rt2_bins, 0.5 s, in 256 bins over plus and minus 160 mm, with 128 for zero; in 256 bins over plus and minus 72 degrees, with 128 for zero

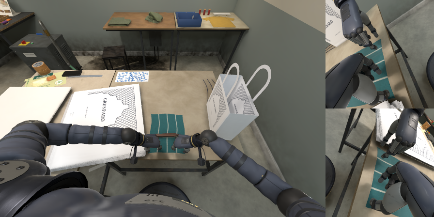R 371 -34 37, 0 0 -100, 5 100 0, 26, tips 15 18 124, 15 75 125, 6 44 74, -10 40 66, -21 39 60. L 346 110 37, 0 1 -100, -37 93 0, 26, tips 14 -19 125, 15 -75 126, 6 -44 74, -10 -40 66, -21 -39 60. Base. Camera 123 14 741, 59 12 -80, 19 -98 0

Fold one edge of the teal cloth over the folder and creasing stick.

0 135 130 108 128 128 129 202 128 132 128 128 125 128 128 128 128 128 128 128 128 128 128 135 126 109 127 128 128 214 129 121 128 128 133 128 128 128 128 128 128 128 128 128 128 128 128 128
